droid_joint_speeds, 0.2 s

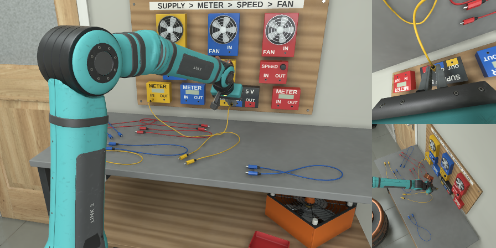R joints 0 5 102 14 25 -19, 862 30 130, 73 11 -67, -16 99 0, 11. Camera -182 -471 499, 76 53 -37, 57 -82 -2

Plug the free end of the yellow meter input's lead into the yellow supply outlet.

[-0.09, 0.21, -0.07, 0.89, 0.02, -1.19, 1.00]
